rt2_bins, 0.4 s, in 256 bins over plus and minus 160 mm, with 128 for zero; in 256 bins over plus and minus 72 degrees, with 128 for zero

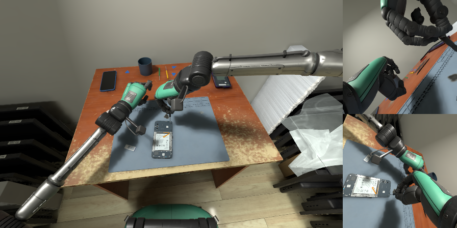R 470 11 851, 3 -11 -99, 44 90 -8, 0, tips 13 38 125, 21 48 122, 4 53 122, -9 33 67, -19 34 62. L 590 99 824, 73 -26 -63, -52 38 -76, 10, tips 17 -29 107, 18 -65 108, 6 -43 74, -10 -40 66, -21 -40 60. Base. Head 0 44. Camera 149 0 1257, 60 0 -80, 0 -100 0

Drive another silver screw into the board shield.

0 127 124 128 128 127 197 254 128 128 128 128 128 128 128 128 128 128 128 128 128 128 128 128 128 128 128 128 128 228 128 128 128 128 128 128 128 128 128 128 128 128 128 128 128 128 128 128 128 128
